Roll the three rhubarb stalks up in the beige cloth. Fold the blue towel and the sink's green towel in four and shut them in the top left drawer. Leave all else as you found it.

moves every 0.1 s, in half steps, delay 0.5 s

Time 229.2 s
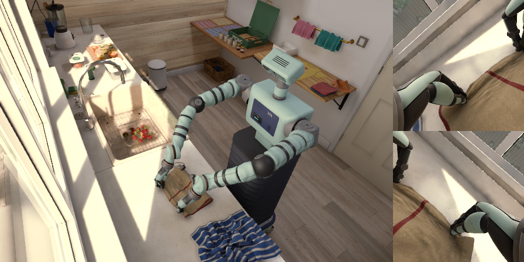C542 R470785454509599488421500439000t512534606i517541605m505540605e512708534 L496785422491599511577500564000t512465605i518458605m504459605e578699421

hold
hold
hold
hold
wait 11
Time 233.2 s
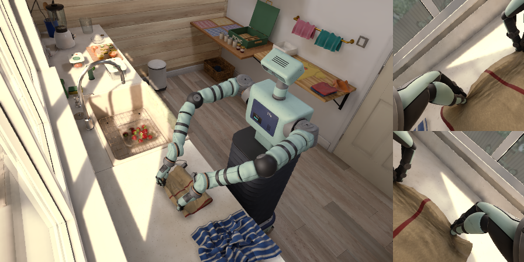C542 R471781455505599486421495439000t512534606i517541605m504540605e509702537 L497781422488599508579505561000t512465605i518458605m504458605e580695419

R516478516493500508500t504527489i499486493 L517478515493500508500e504486498
R517478515493500508500t503528488m501492496 L515478514493500508500
R515478514493500508500 L515478514493500508500
R516480516493500508500 L517478515495500509500
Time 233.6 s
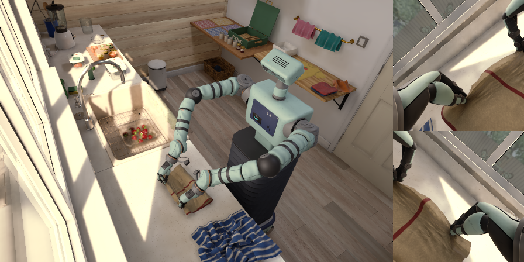C542 R473776457500598483421489439000t512534606i517540605m504540606e507697541 L498776424483598505579511560000t512465605i518458605m504458605e583692417

R519478516492500509500 L520478514494500510500
R520478517494500510500i497484492e494500522 L521478515492500509500
R519478518494500510500e495498520 L522480518492500509500
R521480520492500509500e495500525 L522480518492500509500
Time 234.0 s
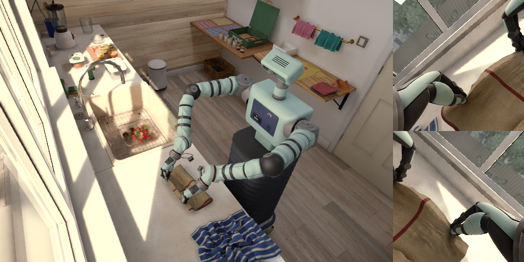C542 R476772460494597478422481440000t513535606i518541605m502539605e505696548 L501772427477597500578519560000t512465605i518458605m504458605e584689415

R521484520493500508500 L522484518493500508500
R521486520493500508500 L521486520493500508500
R521488520493500508500 L521488520495500509500t503476490
R524490519495500509500 L524490519495500509500
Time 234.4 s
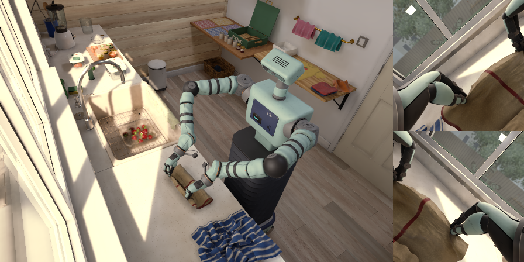C542 R480767463487595473424472442000t513535606i519541605m502539605e503696554 L505767430470595494576528558000t512465605i518458605m504458605e587688413

R525492520495500509500 L525492520493500508500
R527492521492500509500t502525490i497485493m502494497 L527492521493500508500e508528491
R524492522493500508500t503527488i497484492m502493496 L527494521495500509500e513538487
R523494521494500506500t503527489 L524494519495500509500e515544486
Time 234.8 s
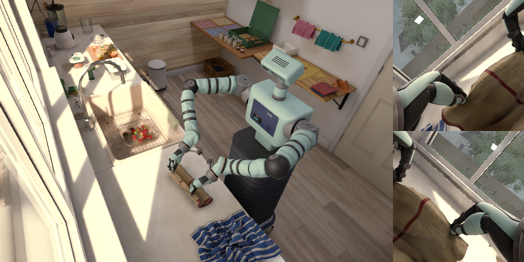C542 R484765467481593467426465443000t513535606i519541605m502539605e502697560 L509764434463593490574536557000t512465605i518458605m504458605e588688412

R522496518496498507500 L521494515494500506500e510534492
R518496513497498505500 L518496513495500504500e509528493
R509496508498500503500 L509496508498500503500e505518496
Rt502524491i498486494m502494497 L503496502e500504500
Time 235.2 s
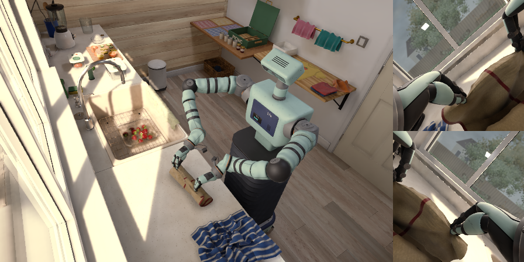C542 R489763471475589463428457445000t513535606i518541605m502539605e502700565 L515763438458590486572543555000t512465605i518458605m504458605e590693410

Rt502518494i498490496m502496498
Rt501516495i499491496m502497498
R503498502t502517495m501496498
Rt502519493i500489495
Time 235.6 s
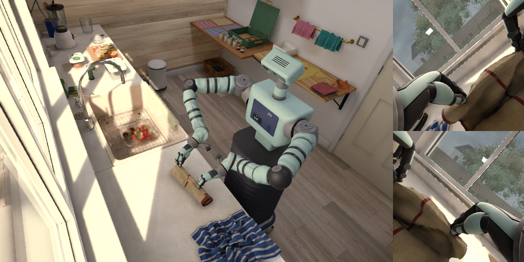C542 R492763474472587460430453446000t513535606i518541605m502539605e502701567 L518762441455587483570547554000t512465605i518458605m504458605e592699408

Rt501516495i498492497m500496498
Rt501516495
Ri495492497
hold
